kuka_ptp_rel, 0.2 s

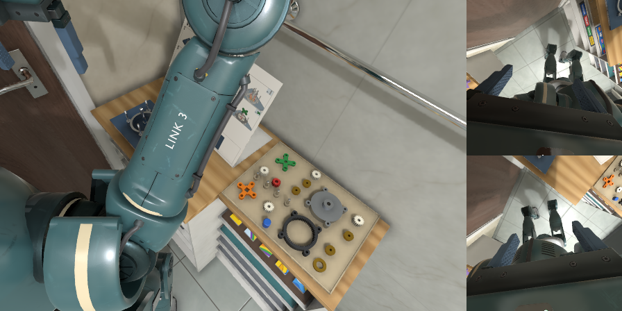R joints 153 29 -101 103 -33 99 -106, 277 -83 432, 0 0 -100, 0 -100 0, 98. L joints 166 54 -110 110 -33 115 -119, 240 243 453, 0 0 -100, 0 -100 0, 110. Torso joints 373. Base. Camera -56 -344 679, 57 -7 -82, -2 -100 8

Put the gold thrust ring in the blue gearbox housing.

R: PTP_REL {A1 -0.51, A2 3.03, A3 -1.21, A4 3.56, A5 -1.48, A6 -1.27, A7 1.69}
R: GRIP(57.6)
L: PTP_REL {A1 0.00, A2 -0.07, A3 0.01, A4 -0.02, A5 0.03, A6 -0.02, A7 0.03}
